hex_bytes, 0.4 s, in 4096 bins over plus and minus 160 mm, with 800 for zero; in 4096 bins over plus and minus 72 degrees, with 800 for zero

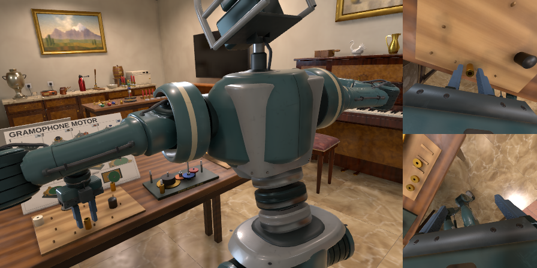R 358 297 1025, 0 100 -1, 100 0 -5, 110. L -365 436 656, 0 100 0, 68 0 73, 32. Base. Camera 1272, -2 28 96, 100 6 0

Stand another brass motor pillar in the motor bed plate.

8008008008008008000008007FA80E800800800BF1800800800
